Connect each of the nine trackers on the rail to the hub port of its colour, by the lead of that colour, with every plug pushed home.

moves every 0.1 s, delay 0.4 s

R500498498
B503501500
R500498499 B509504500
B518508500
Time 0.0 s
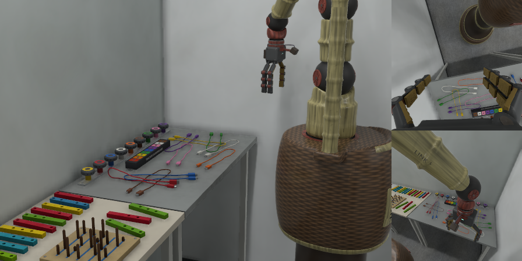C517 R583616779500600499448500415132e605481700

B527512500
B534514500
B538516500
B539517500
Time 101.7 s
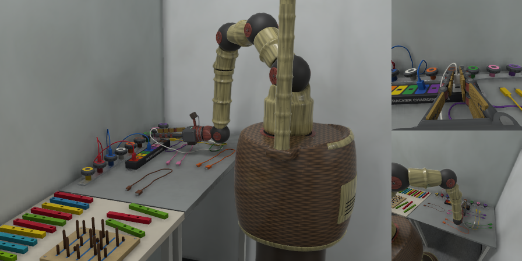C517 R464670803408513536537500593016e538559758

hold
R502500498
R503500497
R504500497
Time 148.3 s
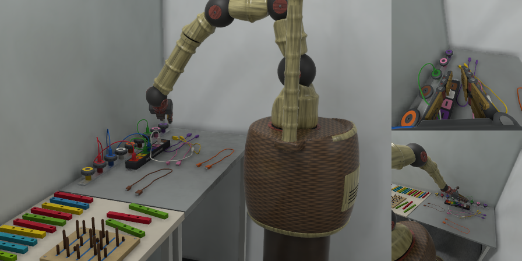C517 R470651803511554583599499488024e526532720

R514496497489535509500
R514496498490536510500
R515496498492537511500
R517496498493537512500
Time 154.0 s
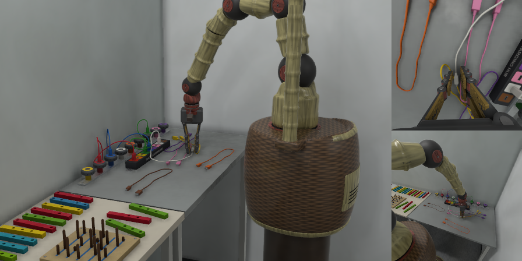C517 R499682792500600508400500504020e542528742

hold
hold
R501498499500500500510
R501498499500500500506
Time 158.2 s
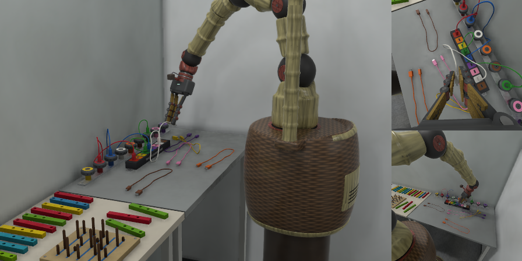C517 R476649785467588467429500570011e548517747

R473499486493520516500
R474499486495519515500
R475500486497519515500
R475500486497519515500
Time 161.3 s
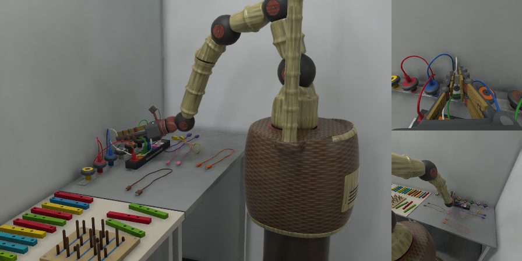C517 R426664768405528515516499599011e532550732

R502502500
R502502500500500500508
hold
R502502500
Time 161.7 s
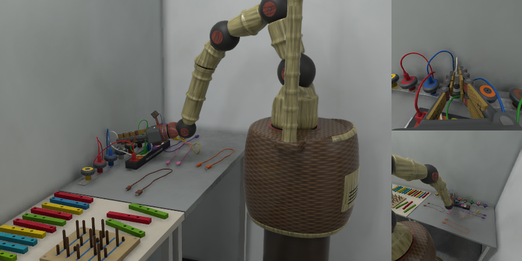C517 R427666768404523516516498599011e531555733

R504501500
R506501499
R506501499
R506501499
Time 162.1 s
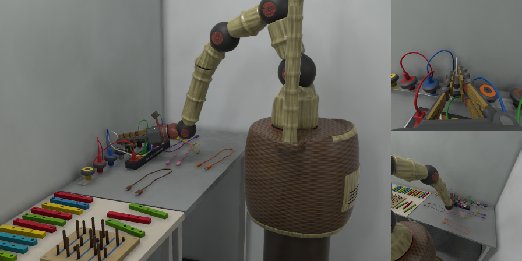C517 R427666768404522516516498599011e531556733

hold
R505502500
R504502500499500499490
hold
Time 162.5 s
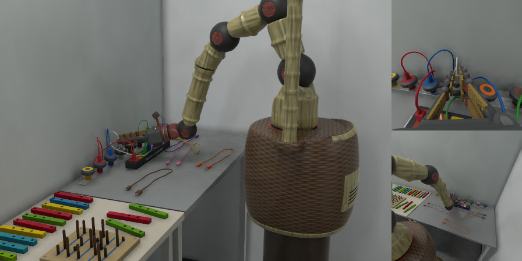C517 R427667768404522516516498599011e531556733

hold
hold
hold
hold
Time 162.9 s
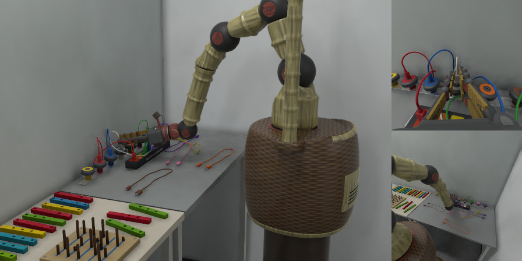C517 R428667768404522515515499599011e531556733

hold
R504505500
R504507500
R505510500
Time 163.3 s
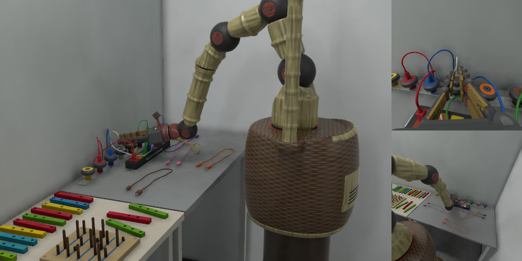C517 R428667768404522515515499599011e531556733

R505511500
R506511500
R506513499
R506514499
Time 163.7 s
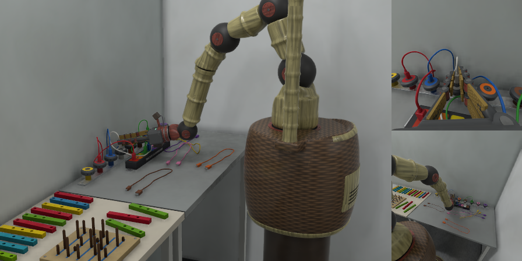C517 R428667768403521515515499599011e531557733

hold
hold
hold
R503504501
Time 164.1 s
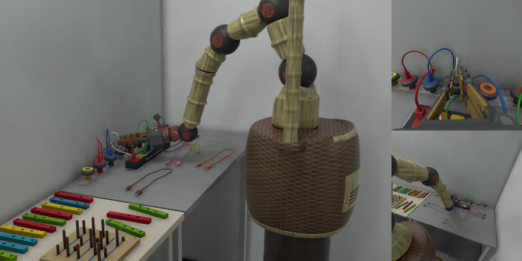C517 R428668768403519515515499599011e530559734

R502500501499501496510
R502499501499501497509
hold
R502498501500500499500
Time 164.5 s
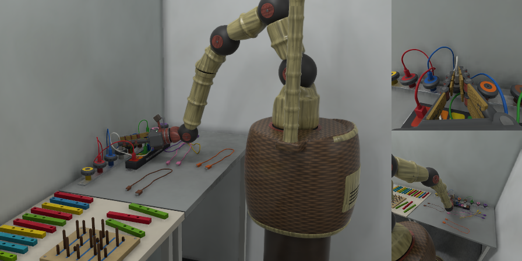C517 R428669768403520515515499599011e530559734

R502496500
hold
R503497500
R510495498
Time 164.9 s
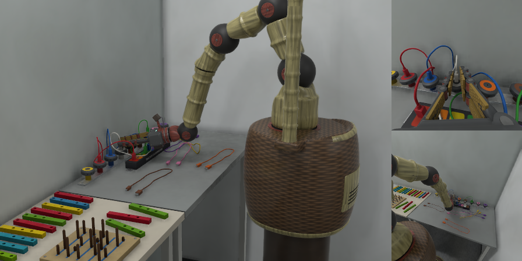C517 R428669768404523516516499599020e531558733

R520492496
R535486493500500498500
R544478493499500495500
R547471496498497490500
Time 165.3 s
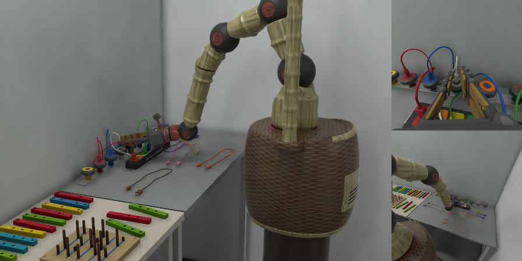C517 R429668768404523516516499599020e531557733

R544469503498494486500
R538474513498490484500
R533483519498486483500
R527489522500483484500
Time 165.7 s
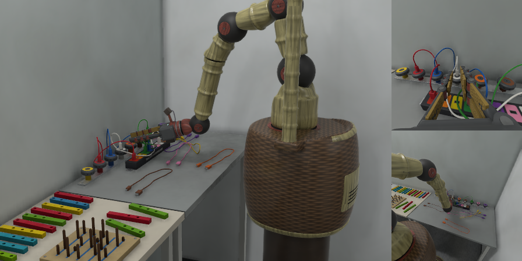C517 R443662765405528515515499599020e538547732

R523492522501482485500
R520494521501482486500
R518494521502481487500
R517494522503481488500
